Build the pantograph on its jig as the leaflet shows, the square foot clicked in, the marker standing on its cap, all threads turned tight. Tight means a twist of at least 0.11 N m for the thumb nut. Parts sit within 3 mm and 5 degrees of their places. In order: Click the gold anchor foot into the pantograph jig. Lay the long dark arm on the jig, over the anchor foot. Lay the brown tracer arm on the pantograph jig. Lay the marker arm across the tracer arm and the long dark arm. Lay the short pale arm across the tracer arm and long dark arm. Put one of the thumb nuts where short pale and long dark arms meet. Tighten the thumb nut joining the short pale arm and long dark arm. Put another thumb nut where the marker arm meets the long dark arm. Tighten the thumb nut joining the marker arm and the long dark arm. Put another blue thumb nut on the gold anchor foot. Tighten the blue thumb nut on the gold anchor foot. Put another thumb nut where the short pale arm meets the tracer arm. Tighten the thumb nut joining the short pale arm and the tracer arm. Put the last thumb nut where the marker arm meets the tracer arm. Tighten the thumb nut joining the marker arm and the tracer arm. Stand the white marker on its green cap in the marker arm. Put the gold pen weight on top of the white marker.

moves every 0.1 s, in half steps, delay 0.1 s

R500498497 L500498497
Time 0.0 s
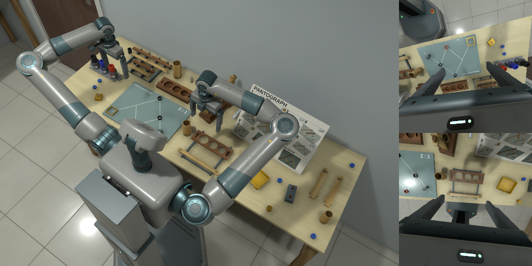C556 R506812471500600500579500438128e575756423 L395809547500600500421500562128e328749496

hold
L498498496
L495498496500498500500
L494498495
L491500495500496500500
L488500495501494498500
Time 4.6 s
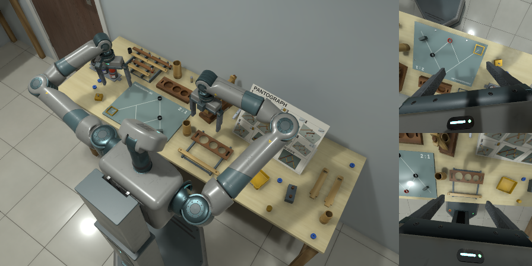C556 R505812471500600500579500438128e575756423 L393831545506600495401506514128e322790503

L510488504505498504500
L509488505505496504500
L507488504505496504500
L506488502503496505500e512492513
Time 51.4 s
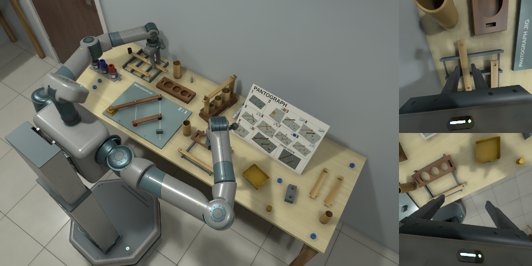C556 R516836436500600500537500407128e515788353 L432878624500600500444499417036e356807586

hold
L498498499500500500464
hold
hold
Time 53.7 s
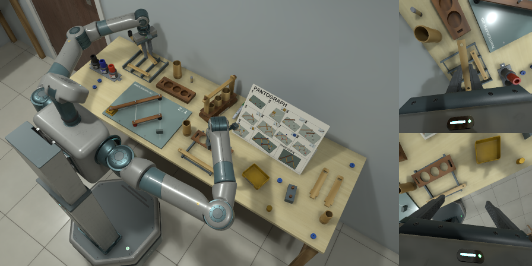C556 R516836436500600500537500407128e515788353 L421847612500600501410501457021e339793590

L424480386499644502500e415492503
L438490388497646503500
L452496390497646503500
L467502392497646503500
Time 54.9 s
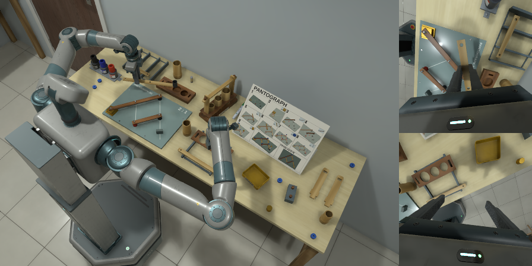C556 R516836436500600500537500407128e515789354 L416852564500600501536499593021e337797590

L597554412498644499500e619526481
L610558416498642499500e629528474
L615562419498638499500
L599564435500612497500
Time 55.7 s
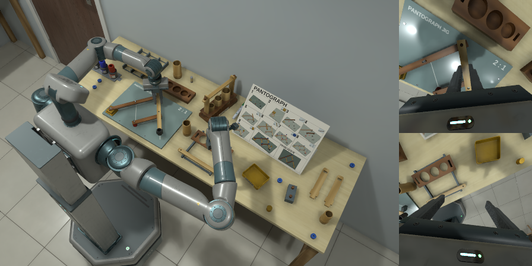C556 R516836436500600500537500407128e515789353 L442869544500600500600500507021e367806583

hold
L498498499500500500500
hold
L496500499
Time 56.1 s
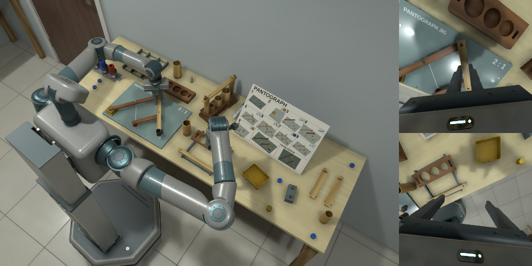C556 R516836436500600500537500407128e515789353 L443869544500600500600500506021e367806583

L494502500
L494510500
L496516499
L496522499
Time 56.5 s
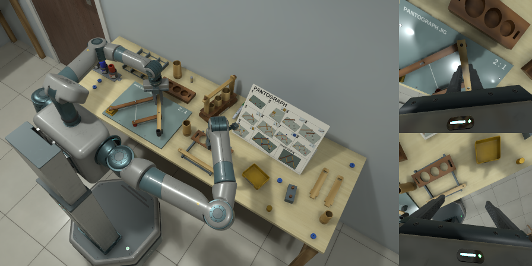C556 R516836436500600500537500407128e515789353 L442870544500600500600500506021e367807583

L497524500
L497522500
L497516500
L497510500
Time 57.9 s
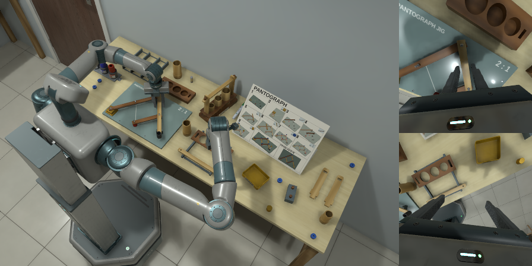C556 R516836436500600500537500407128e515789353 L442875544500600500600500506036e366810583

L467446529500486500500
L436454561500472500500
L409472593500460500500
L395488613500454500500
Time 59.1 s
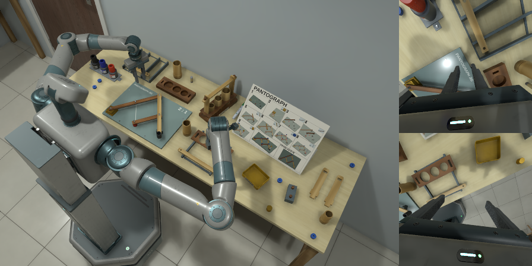C556 R516836436500600500537500407128e515789353 L411867592500600499576500565036e325803590

L467504636503456500500
L479512606503466500500
L488516569503478500500
L494512537
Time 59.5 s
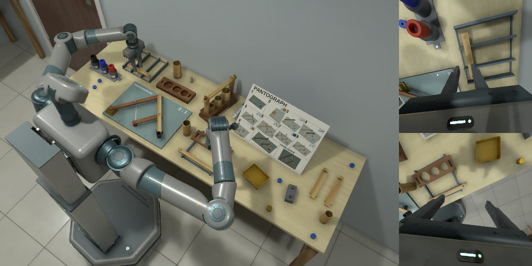C556 R516836436500600500537500407128e515789353 L406869613500600499559500581036e324804590

hold
hold
hold
hold
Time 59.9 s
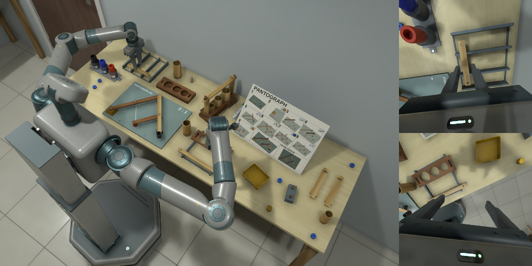C556 R516836436500600500537500407128e515789353 L406870616500600500556500583036e325804590

hold
hold
L500498497
hold
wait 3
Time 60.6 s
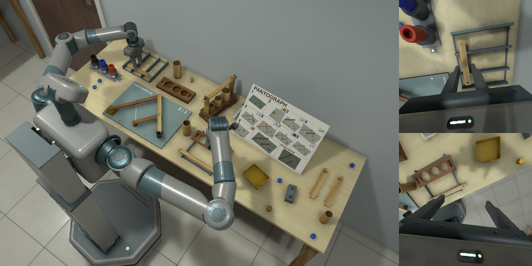C556 R516836436500600500537500407128e515789353 L406870616500600500556500583036e325804590

L497514500
L496528499e501510498
L496540499e504516498
L496542499e504516498
L496536499e504514498
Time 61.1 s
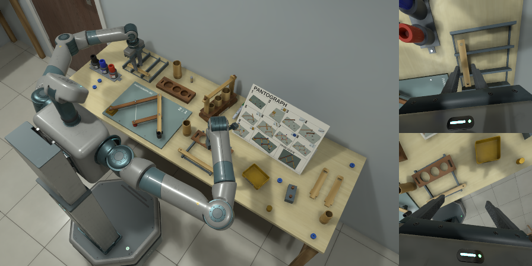C556 R516836436500600500537500407128e515788353 L406874616500600500556500583036e325806590

L497526500
hold
hold
hold
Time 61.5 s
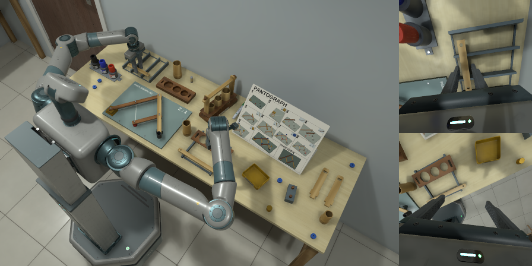C556 R516836436500600500537500407128e515788353 L406878616500600500556500583036e325807589

L498498499498500499464
hold
L498498499
hold
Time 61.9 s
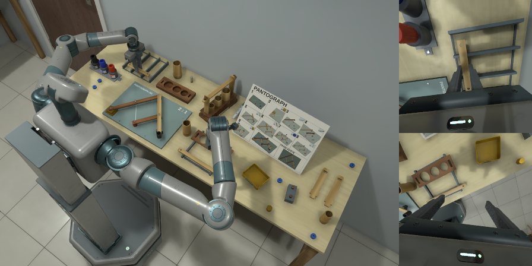C556 R516836436500600500537500407128e515788353 L406878616500600500556500583021e325807589

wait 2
L502470491500504500500
L508446475500510500500
L525438434500530500500
L536452391502548501500
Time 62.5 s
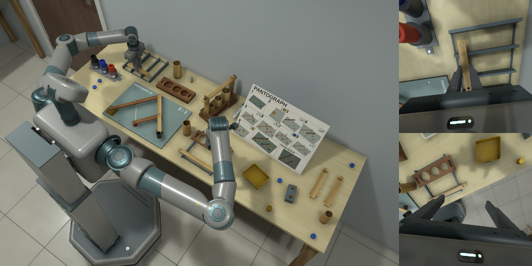C556 R516836436500600500537500407128e515788353 L407874614500600500558500581021e325805590

L545472356502564501500
L544480342500572500500
L535484337499576502500e536494502
L525484334497576500500
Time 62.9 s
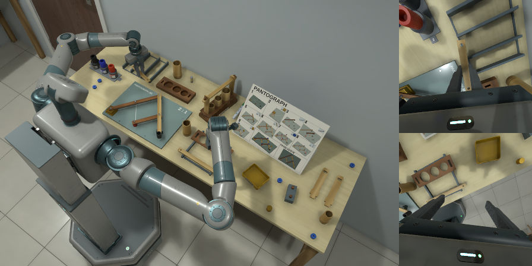C556 R516836436500600500537500407128e515788353 L414869593500600501582499558021e329804590

L512484330499572502500
L503484328497566500500
L490486328497556500500
L481486330497544500500
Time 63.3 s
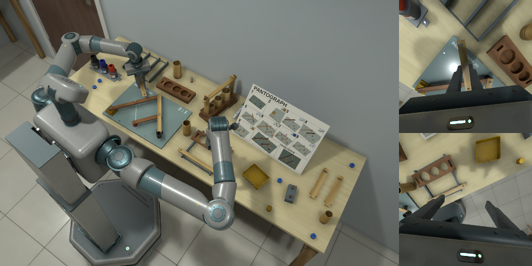C556 R516836436500600500537500407128e515789353 L416867567500600501597499522021e335804590

L471488332497528500500
L466492341499516502500
L468510375
L474528414
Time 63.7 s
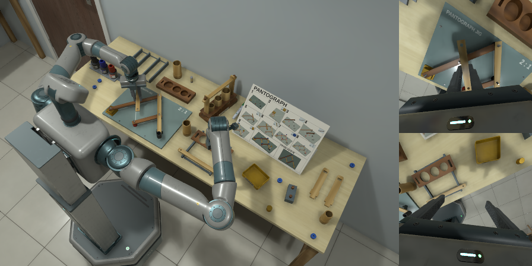C556 R516836436500600500537500407128e515789353 L412865541501600501600499506021e344805589

L484530454
hold
hold
hold
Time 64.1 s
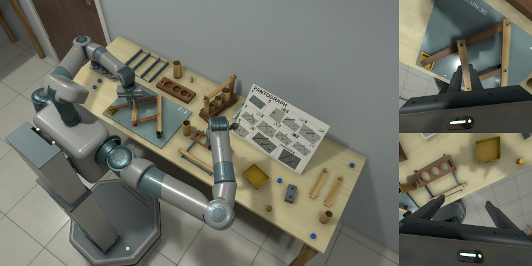C556 R516836436500600500537500407128e515789353 L410869533500600501600500506021e346808588

hold
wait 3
L496500502
hold
hold
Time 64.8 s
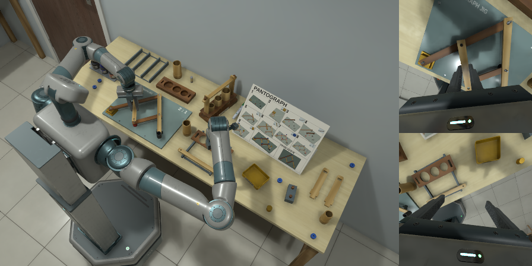C556 R516836436500600500537500407128e515789353 L410869533500600500600500506021e346808588

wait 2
L496502499
L496506499498500499500
L496512499
L496518499
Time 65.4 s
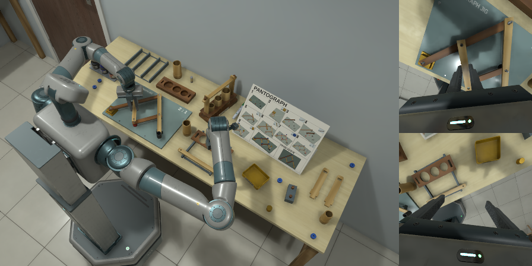C556 R516836436500600500537500407128e515789353 L409870533500600500600500506021e345809588

L497522500
L497524500
L498520499
L498516499
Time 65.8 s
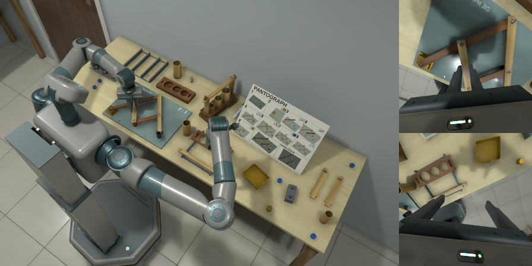C556 R516836436500600500537500407128e515789353 L409873533500600500600500506021e344812588

hold
hold
hold
L497500500500500500515
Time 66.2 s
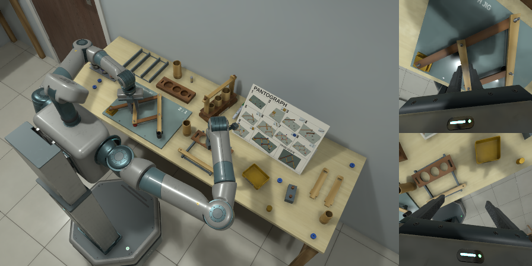C556 R516836436500600500537500407128e515789353 L409875533500600500600500506021e344812588

hold
hold
hold
L496494502
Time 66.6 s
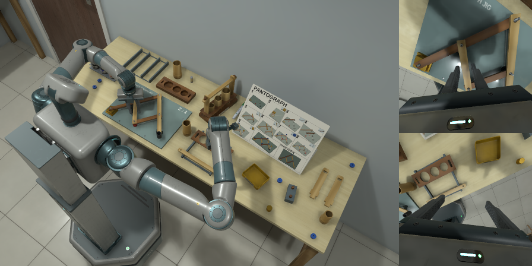C556 R516836436500600500537500407128e515789353 L409875533500600500600500506036e344812588

L488470508
L477444520500500500508
L452424546
L427418572500498500500e389436515
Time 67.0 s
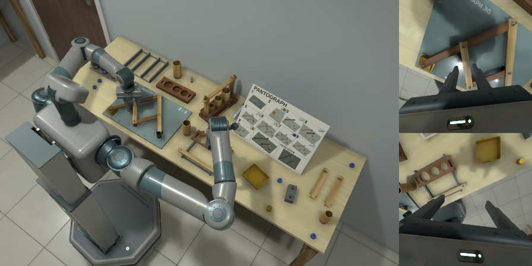C556 R516836436500600500537500407128e515789353 L407869536500600500600500506044e341808589

L409420593498490499500e352436509
L398424602498480499500e337442499
L393434608500462500500e336450488
L392442610500446500500
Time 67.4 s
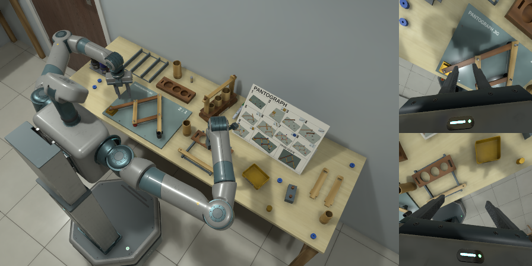C556 R516836436500600500537500407128e515788353 L392857551501600500599499515044e316798590

L389454613502424501500
L388464614502408501500
L385478617502396501500
L384490619500392500500
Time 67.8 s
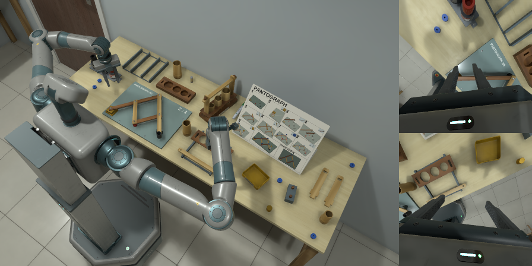C556 R516836436500600500537500407128e515789353 L375851570501600500582499557044e292794584

L384504619500392500500
L386520616500392500500
L394546610502400501500
L405574598502410501500
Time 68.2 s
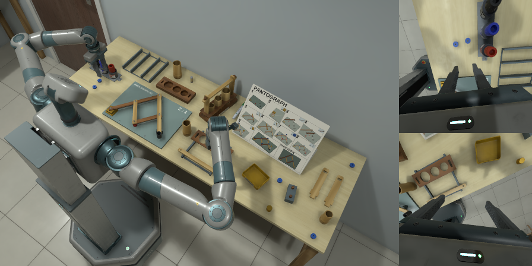C556 R516836436500600500537500407128e515789353 L358853588501600500537500593044e274795575

L429604573502432501500e458514472
L450624549502454501500
L474620527502476501500
L488602511
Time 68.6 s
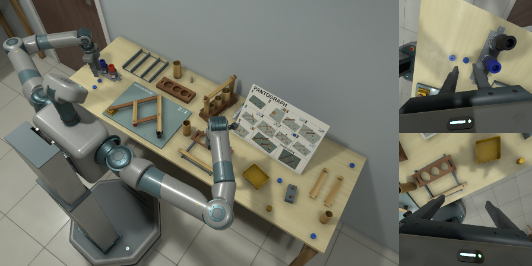C556 R516836436500600500537500407128e515789353 L348870598500600500506500600044e268797571

L496566502
hold
hold
hold
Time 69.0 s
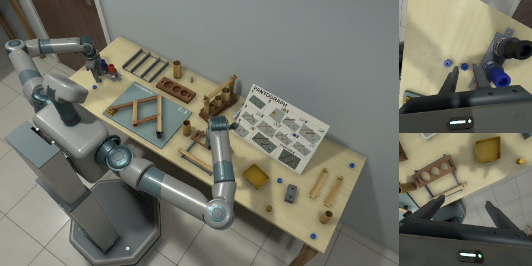C556 R516836436500600500537500407128e515789353 L348879599500600500505500600044e268800571

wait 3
L501498498
hold
hold
L500510497
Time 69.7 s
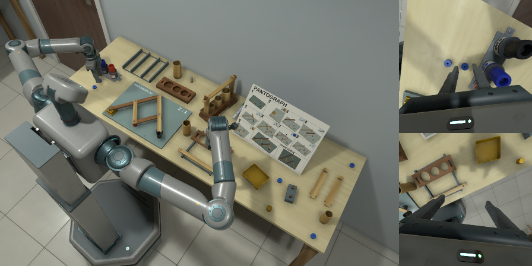C556 R516836436500600500537500407128e515789353 L348879599500600500505500600044e268800571

L498520496500502500500
L498526496
L498520496
L498512499
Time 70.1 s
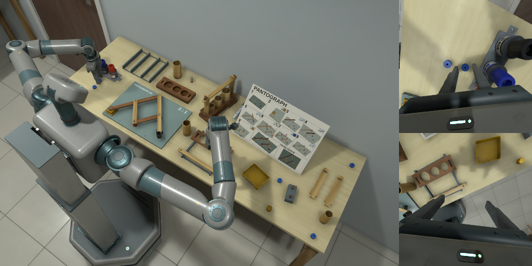C556 R516836436500600500537500407128e515789353 L348882598500600500506500600044e269801572

hold
hold
hold
L500498497500500500468
hold
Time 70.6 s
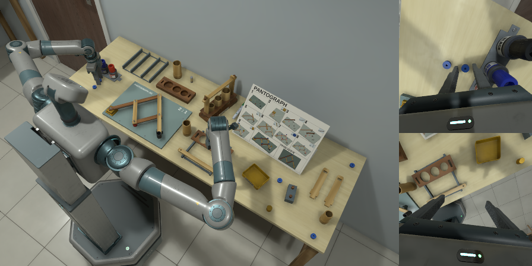C556 R516836436500600500537500407128e515789353 L348883598500600500506500600044e269801572

hold
L498498499
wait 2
L498464499
L500426497
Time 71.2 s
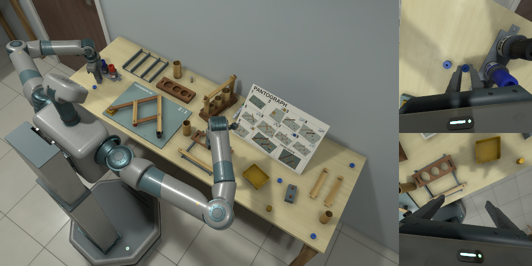C556 R516836436500600500537500407128e515789353 L348883598500600500506500600023e269801572

L505382494500494500500
L512358486500488500500
L533352471500468500500
L556362453500448500500e546468532
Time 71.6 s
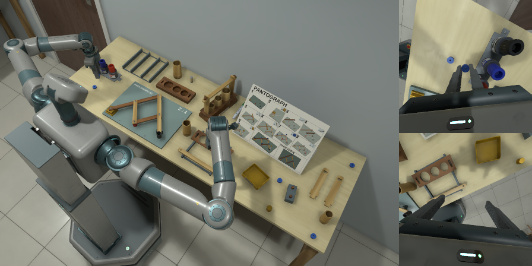C556 R516836436500600500537500407128e515789353 L349866597501600500502499600023e268796572

L582392433499424502500e571474546
L599424422499408502500e586478553
L609456414499400502500
L611476411498396499500
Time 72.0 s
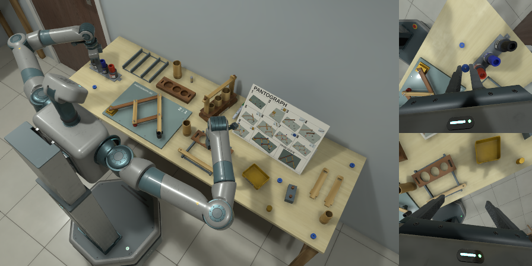C556 R516836436500600500537500407128e515788354 L362849588500600501463499593023e280793579

L610494410498396499500
L610508410500394497500
L613520410498394499500
L614536408498392499500e635514537
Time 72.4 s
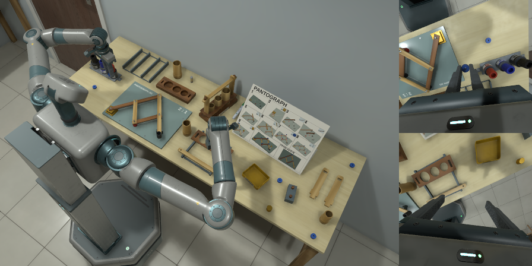C556 R516836436500600500537500407128e515788353 L379848574500600501419499558023e299793586

L615550407498390499500
L614564408500390497500
L610572413500394497500
L588576428500414497500
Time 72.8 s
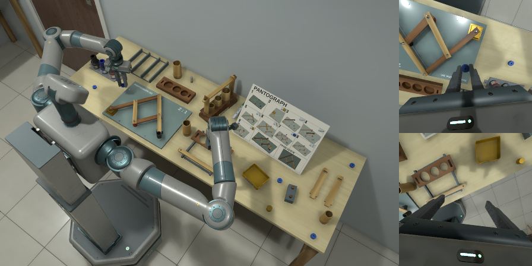C556 R516836436500600500537500407128e515789354 L398856559499600501400499503023e322797590

L564572447500438497500
L535550469500464497500
L515528486
hold
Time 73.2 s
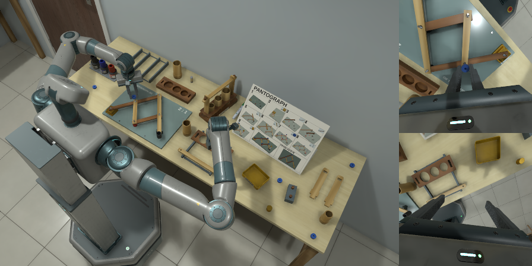C556 R516836436500600500537500407128e515789354 L408867551500600500405500470023e333803590

L498502499500498500500
hold
hold
L496500502
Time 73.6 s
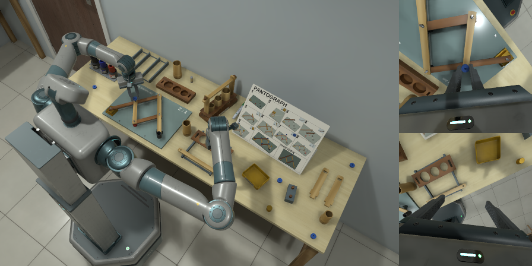C556 R516836436500600500537500407128e515789354 L409867551500600500405500468023e334804590

L494504500
L494510500
L494516500
L497518500
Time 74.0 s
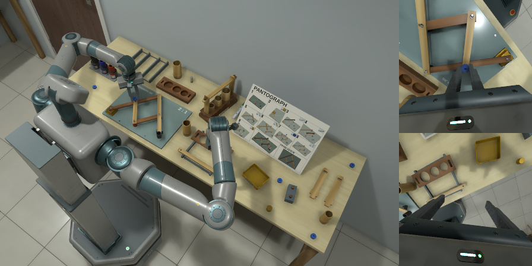C556 R516836436500600500537500407128e515789354 L408868551500600500405500468023e333805590

L497516500
L497512500
hold
hold
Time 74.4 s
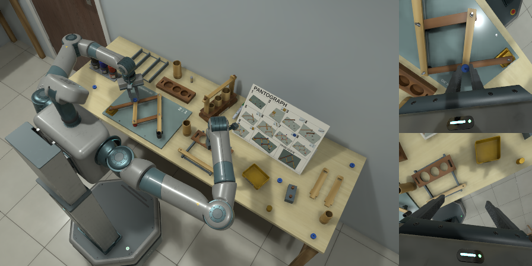C556 R516836436500600500537500407128e515789354 L408871551500600500405500469023e333806590

hold
L497504500499548502500
L497504500499594502500
L497504500500636500500
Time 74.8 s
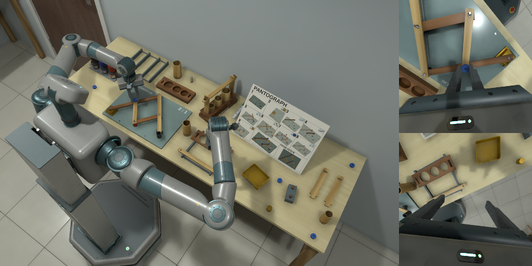C556 R516836436500600500537500407128e515789354 L408871551500600500401500486023e333806590

L497504500500650500500e502488501
L497504500502656501500
L497502500502658501500
L494502500502658501500
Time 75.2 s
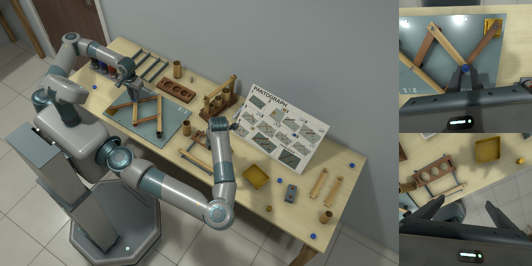C556 R516836436500600500537500407128e515789354 L408871551500600500422500563023e333804590

L494502500502658501500
L494502500502658501500e502488501
L496502502502658501500
L496502502502658501500
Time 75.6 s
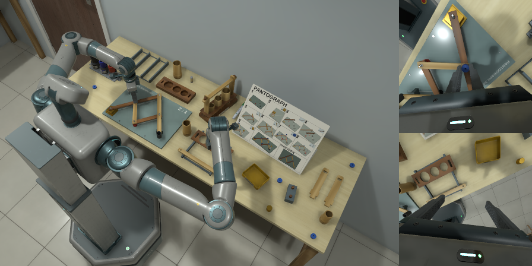C556 R516836436500600500537500407128e515789354 L408871551500600500496500600023e333802590

L496502502502658501500
L496502502503658500500e502484501
L496502505503660500500
L496502505503660500500
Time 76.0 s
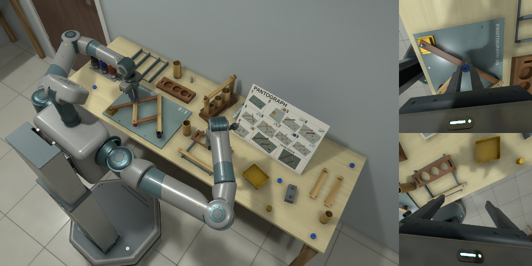C556 R516836436500600500537500407128e515790354 L408871550500600500573500568023e333800590

L496502505503658500500
L498502506503658500500
L498500506501658498500
L499500504501658498500e500490500
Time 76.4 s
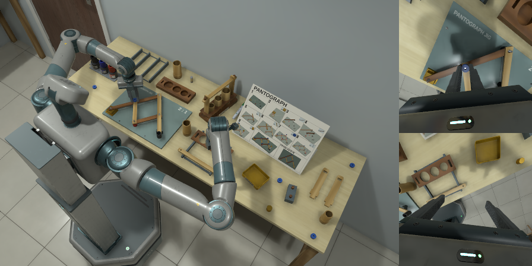C556 R516836436500600500537500407128e515790354 L408871550500600500599500489023e333799590

L499500504501658498500
L499500504503656497500
L499500504503642497500
L500500503501622498500
